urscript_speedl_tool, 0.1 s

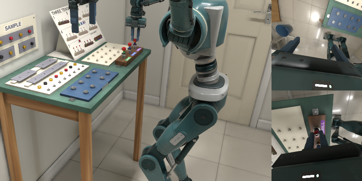R 24 518 1677, 0 100 0, 98 0 -22, 19. L -155 261 969, 0 100 0, 32 0 95, 110. Base. Camera 1466, 2 45 89, 100 -5 0

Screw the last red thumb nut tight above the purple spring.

speedl(in_tool([0.004, 0.006, 0.001, 0.02, 0.03, 2.05]), a=5) # right
rq_move(224) # right
speedl(in_tool([0.000, 0.000, 0.000, 0.00, 0.00, 0.00]), a=5) # left
rq_move(0) # left
set_base([0.000, 0.000, 0.00])
